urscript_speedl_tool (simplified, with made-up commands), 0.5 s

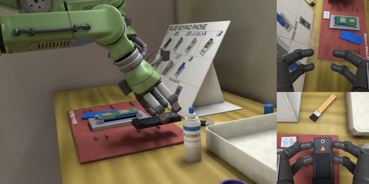R 49 215 673, 47 87 17, 34 0 -94, 38, tips 18 -27 131, 18 27 131, -18 29 131, -18 -29 132. L -37 127 1030, 19 85 -49, -93 0 -36, 38, tips 18 27 130, 18 -27 131, -18 -27 130, -18 27 130. Camera 275, -2 22 97, 100 8 0

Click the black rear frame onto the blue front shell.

right: speedl(in_tool([-0.055, -0.242, -0.060, -0.02, 0.01, 0.06]), a=5)
right: rq_move(177)
right: set_thumb([0.000, 0.000, 0.000])
right: set_index([0.000, 0.000, 0.000])
right: set_middle([0.000, -0.002, -0.001])
right: set_ring([0.000, 0.005, -0.004])
left: speedl(in_tool([-0.001, 0.000, 0.000, 0.00, 0.00, 0.00]), a=5)
left: rq_move(178)
left: set_thumb([0.000, 0.000, 0.000])
left: set_index([0.000, 0.000, 0.000])
left: set_middle([0.000, 0.000, 0.000])
left: set_ring([0.000, 0.000, 0.000])
